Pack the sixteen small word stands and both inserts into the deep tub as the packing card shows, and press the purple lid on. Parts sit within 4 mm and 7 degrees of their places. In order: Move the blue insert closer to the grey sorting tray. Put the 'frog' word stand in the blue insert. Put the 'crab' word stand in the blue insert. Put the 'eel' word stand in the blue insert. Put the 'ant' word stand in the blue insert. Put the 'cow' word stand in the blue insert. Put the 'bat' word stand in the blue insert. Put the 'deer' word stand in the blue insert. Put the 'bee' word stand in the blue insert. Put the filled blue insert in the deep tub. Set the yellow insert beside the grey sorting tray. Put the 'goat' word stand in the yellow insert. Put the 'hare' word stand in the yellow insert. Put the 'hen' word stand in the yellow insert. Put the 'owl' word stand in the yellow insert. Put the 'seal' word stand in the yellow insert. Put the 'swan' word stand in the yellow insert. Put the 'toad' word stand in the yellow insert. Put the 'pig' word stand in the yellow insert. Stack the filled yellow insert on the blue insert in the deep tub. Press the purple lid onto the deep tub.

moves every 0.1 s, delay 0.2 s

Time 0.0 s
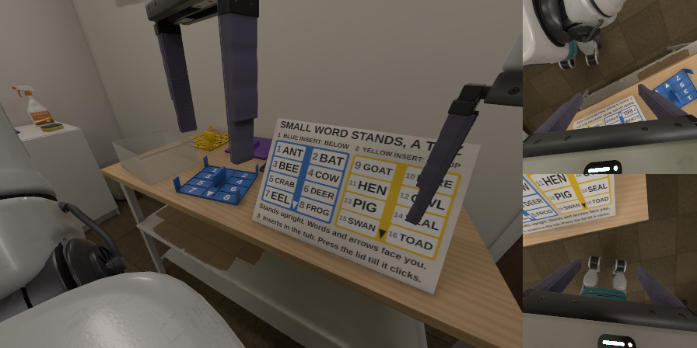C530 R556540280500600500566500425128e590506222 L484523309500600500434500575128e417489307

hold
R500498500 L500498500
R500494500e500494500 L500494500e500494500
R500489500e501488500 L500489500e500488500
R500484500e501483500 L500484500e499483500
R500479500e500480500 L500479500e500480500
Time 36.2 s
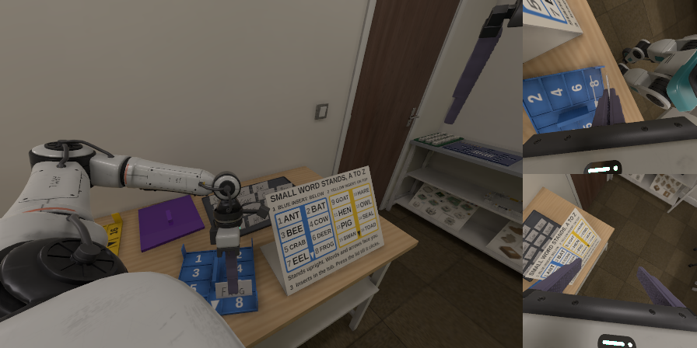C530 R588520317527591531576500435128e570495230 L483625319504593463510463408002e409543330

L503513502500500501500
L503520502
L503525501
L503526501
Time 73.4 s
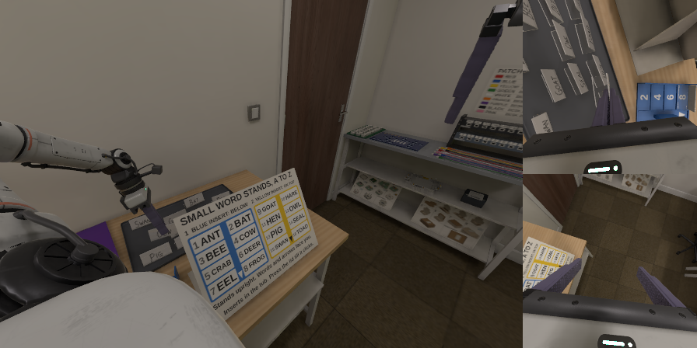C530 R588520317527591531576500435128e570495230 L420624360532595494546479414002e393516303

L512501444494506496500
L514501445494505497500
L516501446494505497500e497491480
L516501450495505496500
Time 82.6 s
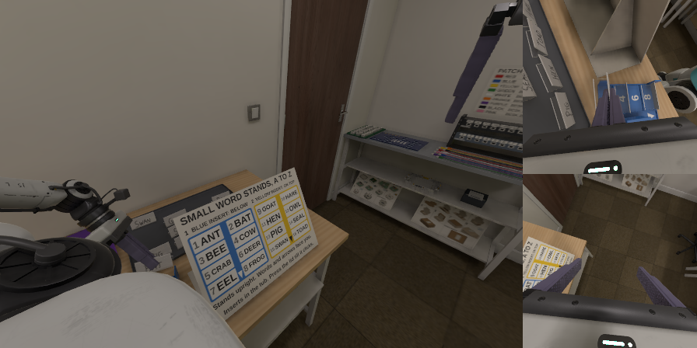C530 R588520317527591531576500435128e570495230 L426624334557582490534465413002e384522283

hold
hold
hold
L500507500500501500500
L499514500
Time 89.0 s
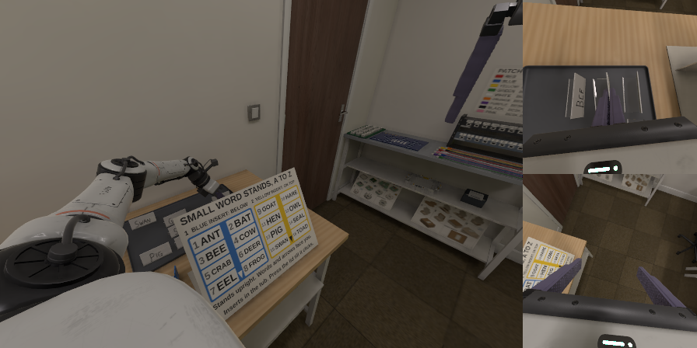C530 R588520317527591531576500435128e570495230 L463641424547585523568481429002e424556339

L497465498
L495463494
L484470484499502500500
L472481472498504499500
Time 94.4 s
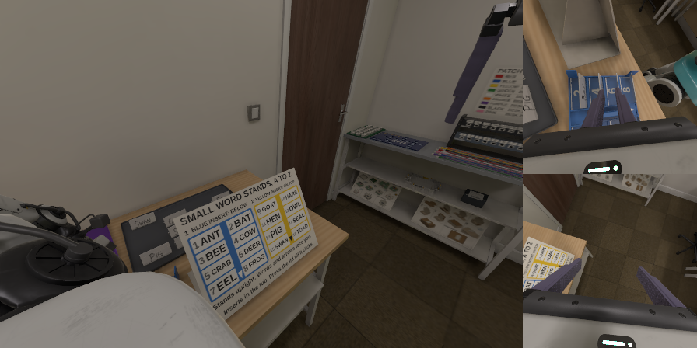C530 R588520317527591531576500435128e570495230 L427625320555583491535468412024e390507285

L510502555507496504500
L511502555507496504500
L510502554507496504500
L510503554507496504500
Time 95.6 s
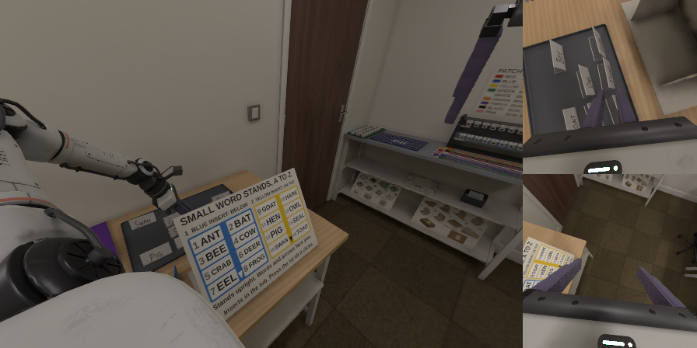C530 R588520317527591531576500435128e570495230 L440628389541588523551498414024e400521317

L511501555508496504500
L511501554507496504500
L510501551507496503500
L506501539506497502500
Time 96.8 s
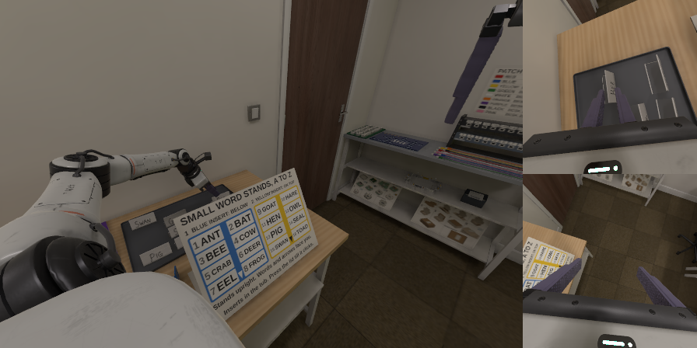C530 R588520317527591531576500435128e570495230 L447629431530585544559519422024e411550332

L508521512
L509524513500499500500
L508520510
L505513507
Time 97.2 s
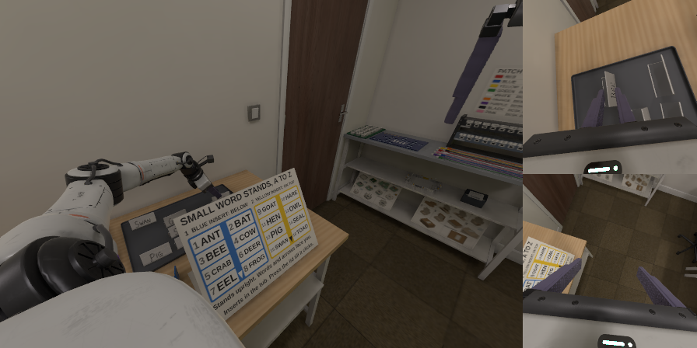C530 R588520317527591531576500435128e570495230 L449635434530585543559519422024e416558334

L502506504
hold
hold
L500500500500500500476
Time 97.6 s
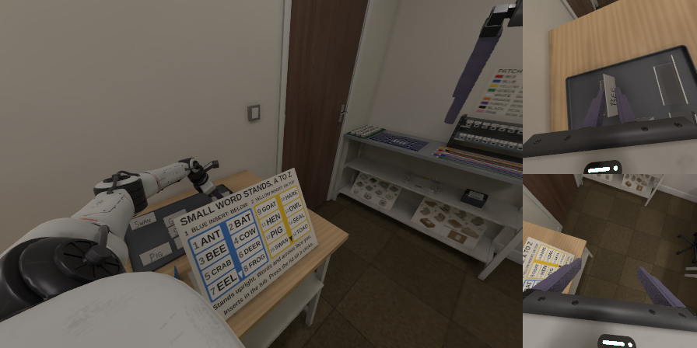C530 R588520317527591531576500435128e570495230 L452641438530585543560519422024e423565336

hold
L500500500
hold
hold
hold
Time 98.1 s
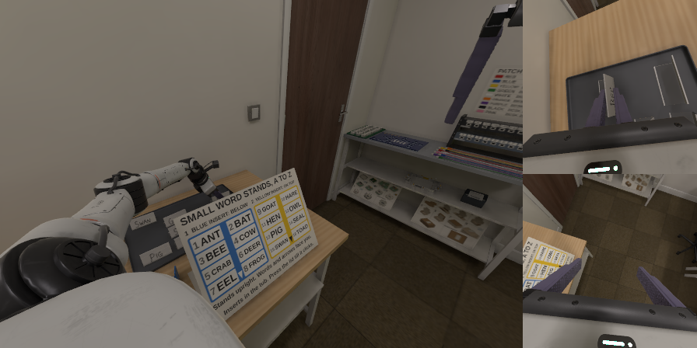C530 R588520317527591531576500435128e570495230 L452641438530585543560519422005e423565336

hold
hold
L500490500
L500478500
L499465500
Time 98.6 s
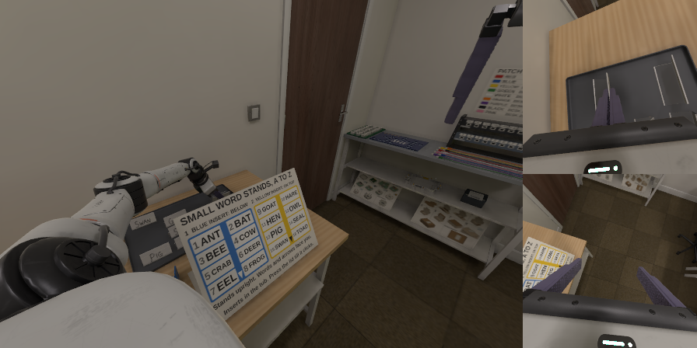C530 R588520317527591531576500435128e570495230 L452641438530585543560519422002e423565336

L500459499
L500466499
L501479500
L500491501
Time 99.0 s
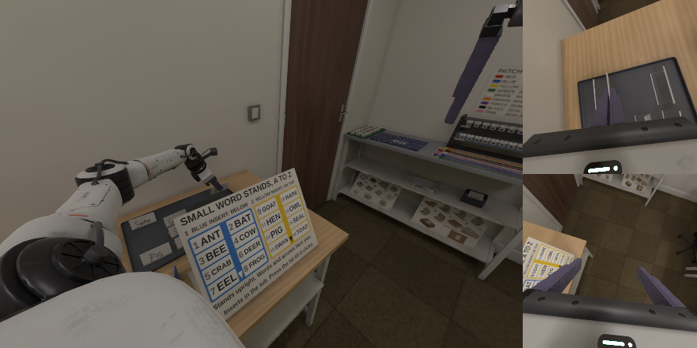C530 R588520317527591531576500435128e570495230 L452625438529585544560519422002e418558335

hold
L500500500
hold
B499500500
B495500501
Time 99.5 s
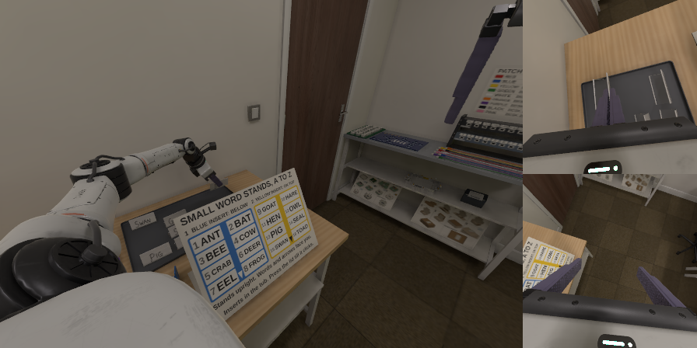C530 R588520317527591531576500435128e570495230 L452622438530585543560519422002e417555335

L500500500 B487500503
B477500504
B467500506
B459500507
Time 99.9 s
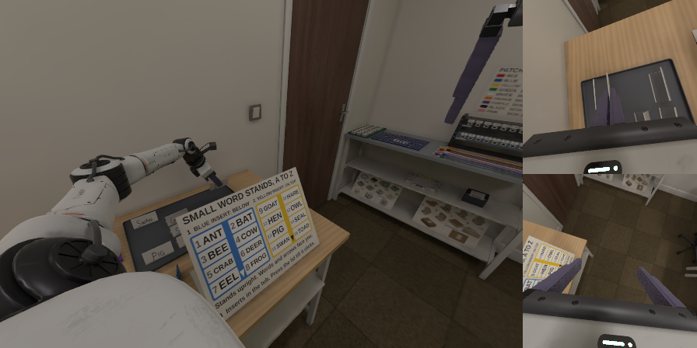C530 R588520316526591531576500435128e568495229 L452622437530585543560519422002e415555334

B453499508
B447499510
B441499511
B437500511
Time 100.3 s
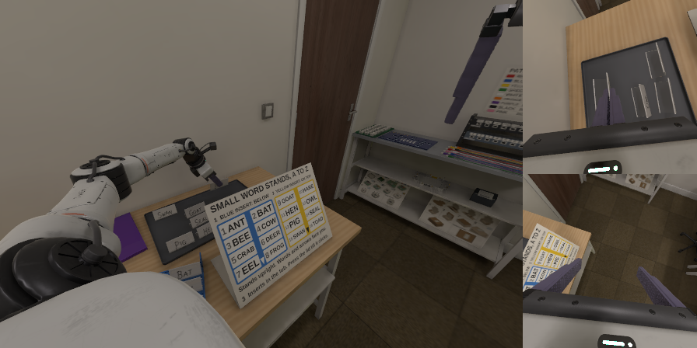C530 R588520317527591531576500435128e567495228 L452622438530585543560519422002e414555332

B434500512
B433499512
B433499512
B434499512
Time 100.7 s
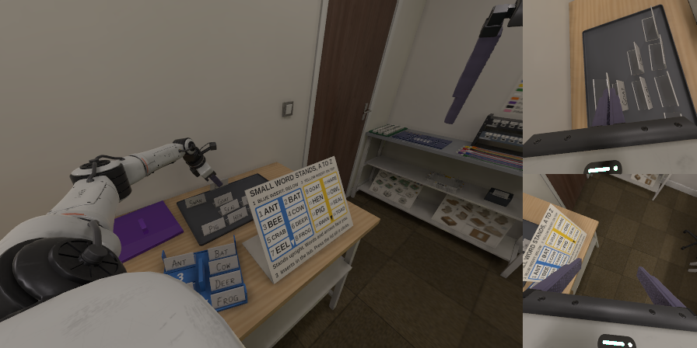C530 R588520317527591531576500435128e570495230 L452622438530585543560519422002e417555335

B437499512
B441500511
B446500509
B452500508
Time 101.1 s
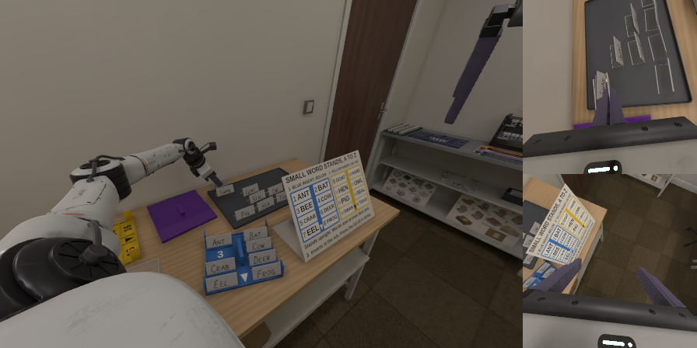C530 R588520317527591531576500435128e568495228 L452622438530585544560519422002e415555333

B460499508
B468499506
B476500504
B485500503
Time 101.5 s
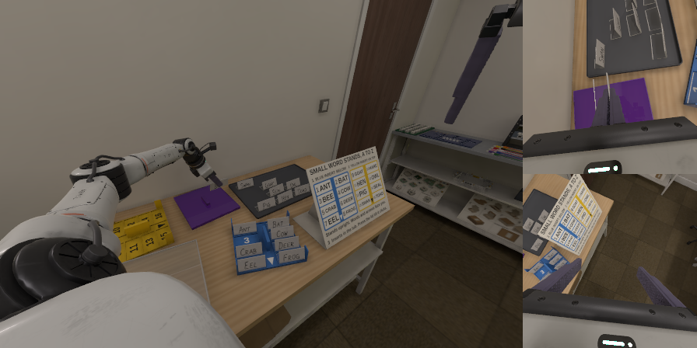C530 R588520317527591531576500435128e571495230 L452622438530585544560519422002e418555335

hold
hold
hold
hold
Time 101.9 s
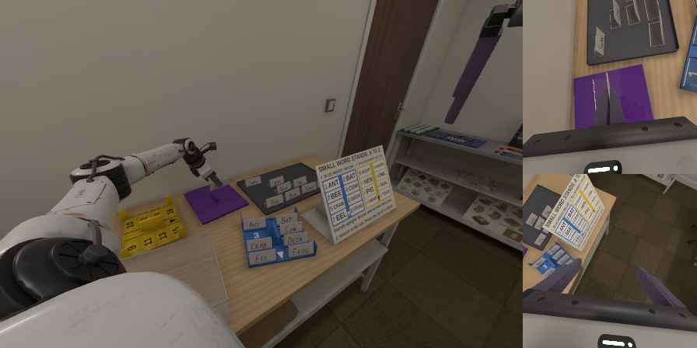C530 R588520317527591531576500435128e571495230 L452622438530585544560519422002e418555335

hold
hold
hold
L508501490497502499500
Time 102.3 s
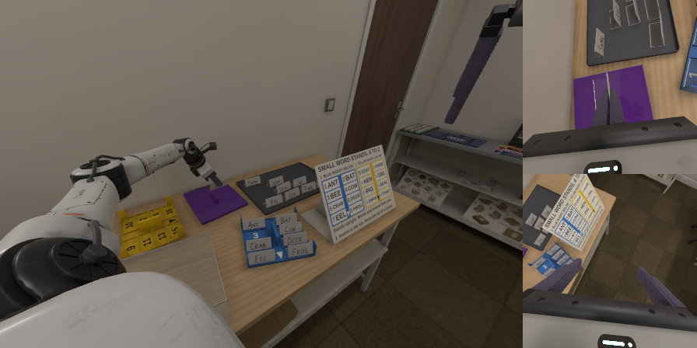C530 R588520317527591531576500435128e570495230 L452622438530585543560519422002e417555335

L516501479494504499500
L524502468491507498500
L531503459488509496500
L535503456487510495500
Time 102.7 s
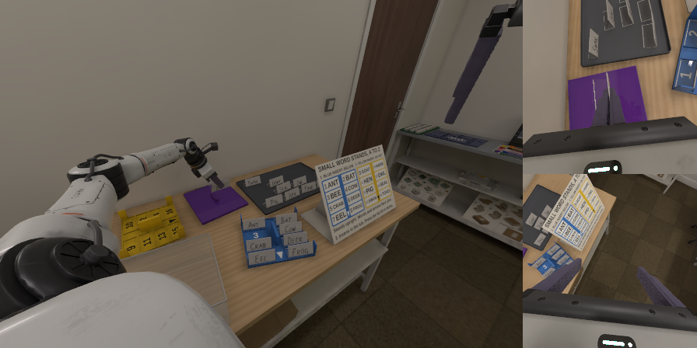C530 R588520317527591531576500435128e570495230 L455622433532586539558515420002e416554335

L534502455487510495500
L534502455487510495500
L535502455487510494500
L535502455488510494500
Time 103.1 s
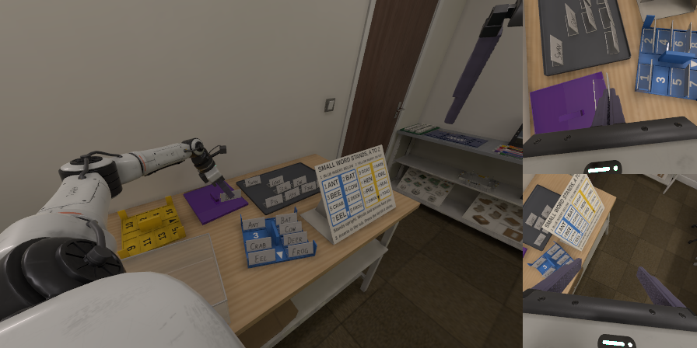C530 R588520317527591531576500435128e570495230 L470623415541589518546497411002e414552334

L534501456488509494500
L533500458488509493500
L530500461489509493500
L523500470492506495500
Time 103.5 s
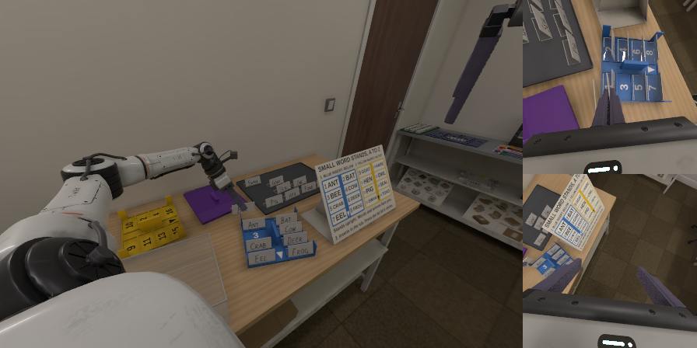C530 R588520317527591531576500435128e570495230 L485624395550587495532477408002e415554334

L514500481495504496500
L507500490
hold
hold
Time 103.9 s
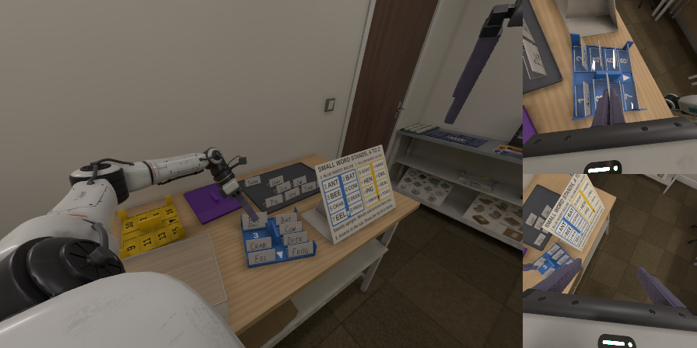C530 R588520317527591531576500435128e570495230 L496624381556580479519463409002e417557334

hold
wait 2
L501500501
hold
hold
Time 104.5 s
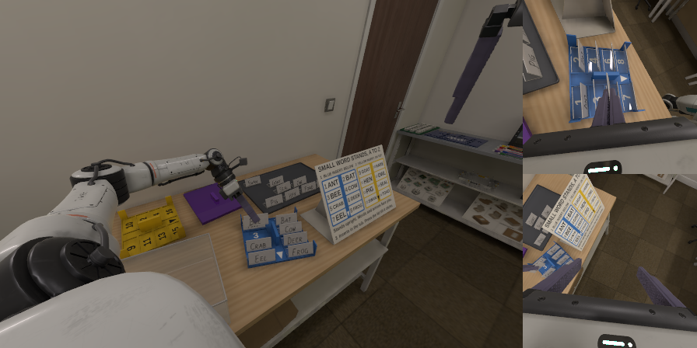C530 R588520317527591531576500435128e570495230 L496624381556580479519463409002e417557334

hold
L499506500
L498513500
L499520499
L500525500
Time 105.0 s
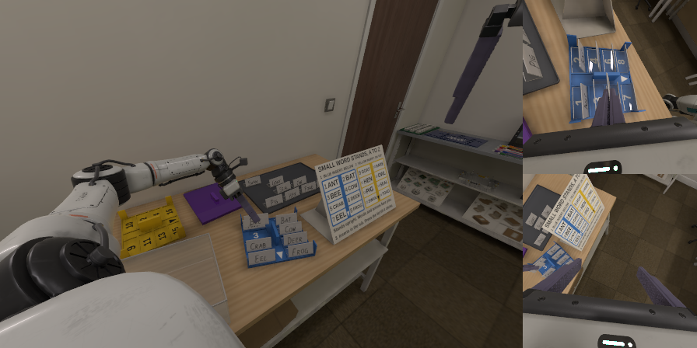C530 R588520317527591531576500435128e570495230 L496625381556580479519463409002e417558334

L500527500
L500525500
L500519500
L500512500500499500522
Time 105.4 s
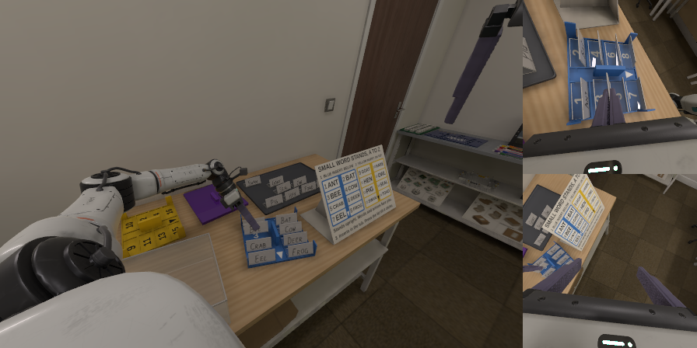C530 R588520317527591531576500435128e570495230 L496637381556580478519462409002e419564334

hold
hold
hold
hold
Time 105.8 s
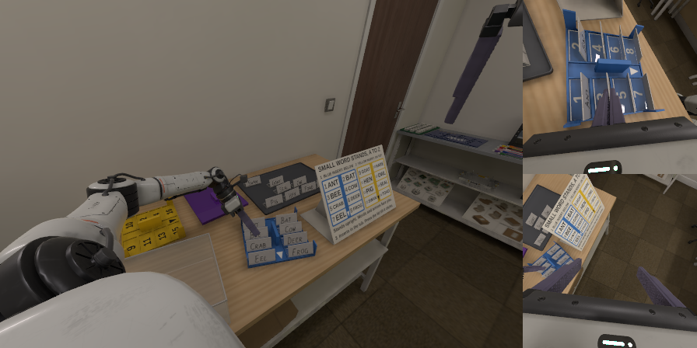C530 R588520317527591531576500435128e570495230 L496641381556580479520462410005e420565334

hold
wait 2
L492489503
L484478506
L480470508501501500500
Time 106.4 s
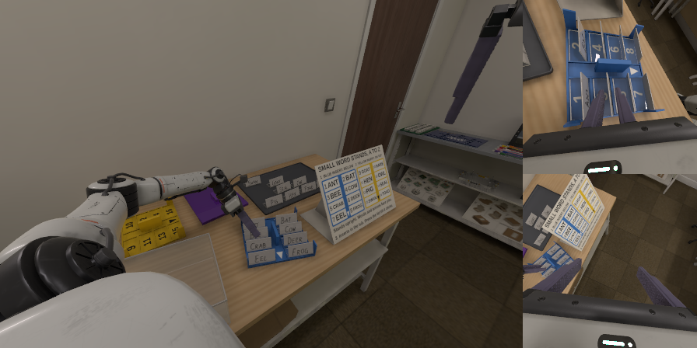C530 R588520317527591531576500435128e570495230 L496641381556580479520462410024e420565334

L481469508502503500500
L490476506507511501500
L501486502512520503500
L513494499514527503500
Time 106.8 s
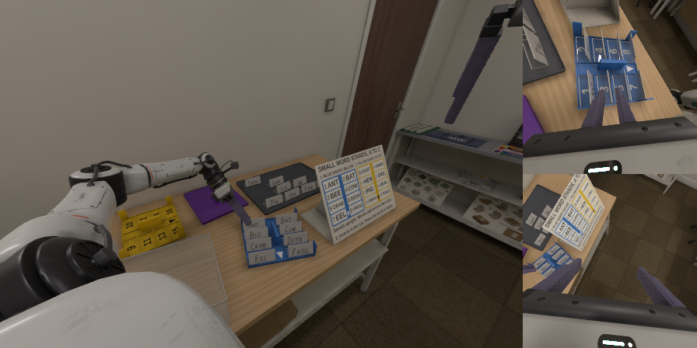C530 R588520317527591531576500435128e570495230 L487628385555581480516466408024e416558334

L518500499516531504500
L520503499516532504500
L520503498514533504500
L521503498512534504500
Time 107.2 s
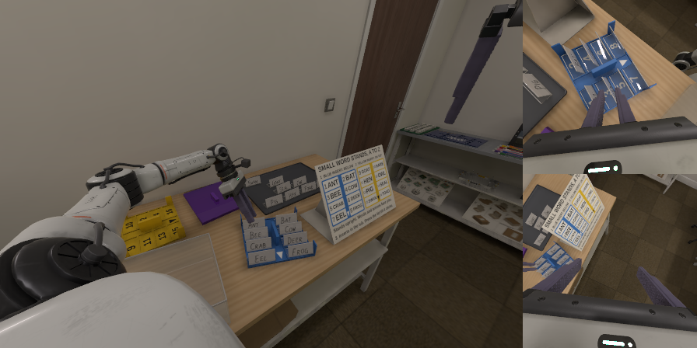C530 R588520317527591531576500435128e570495230 L493626384541588479476488404024e422561336

L521503498511534504500
L521503498510535504500
L520503498509535504500
L520502498507534504500
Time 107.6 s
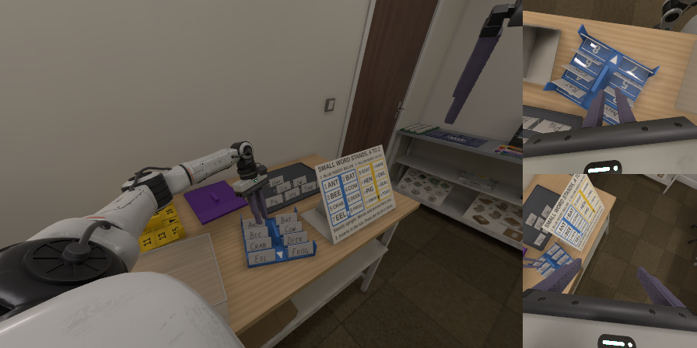C530 R588520317527591531576500435128e570495230 L502627384524594478431501428024e435565341

L518502498504532503500
L513501499503524503500
L508501499502515502500
L504500499501507501500
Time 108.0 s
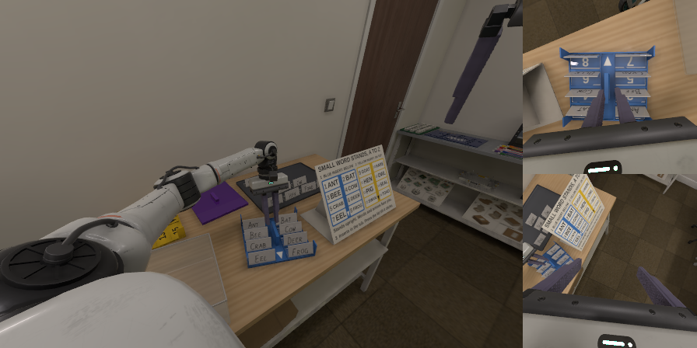C530 R588520317527591531576500435128e570495230 L510628383508597478405501470024e451566344

L502500500500502500500
hold
hold
L500507499
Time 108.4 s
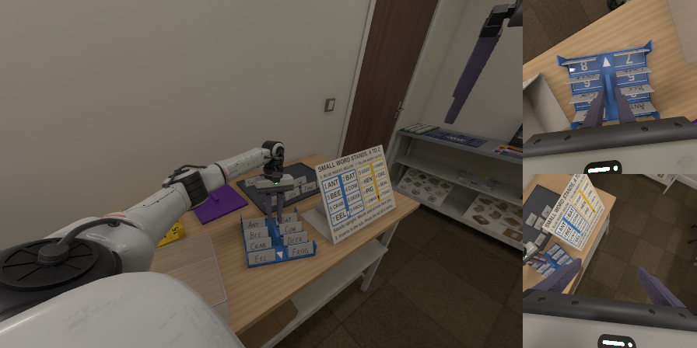C530 R588520317527591531576500435128e570495230 L512628383505598478402500480024e456566344

L501514497
L502521495
L502524495
L501520496
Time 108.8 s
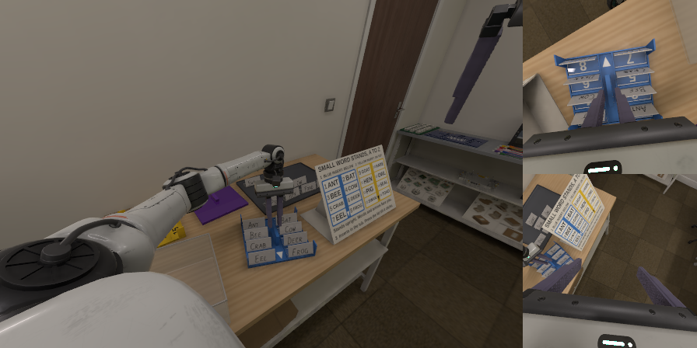C530 R588520317527591531576500435128e570495230 L512634381505598478402500479024e456568343

L501512497
L500506498
hold
hold
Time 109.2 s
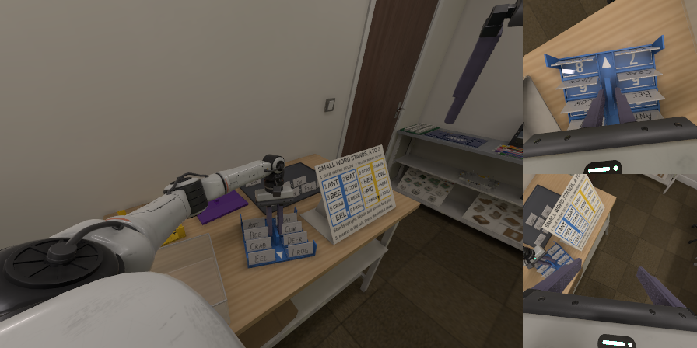C530 R588520317527591531576500435128e570495230 L513640380505598478402500479024e456570343

L500500500500499500476
hold
hold
hold
hold
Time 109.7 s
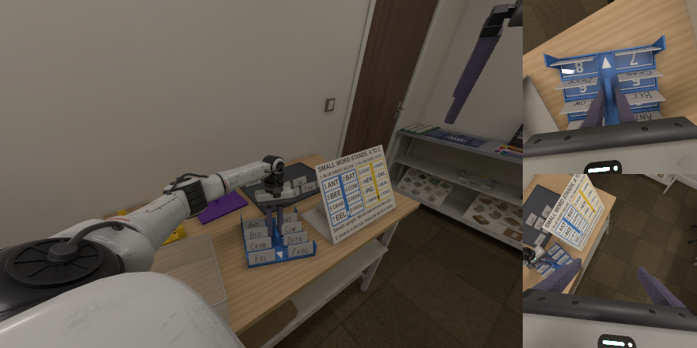C530 R588520317527591531576500435128e570495230 L513640380505598478402500479023e455570343

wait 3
L500493500
L500485500
L500474498
L497467494
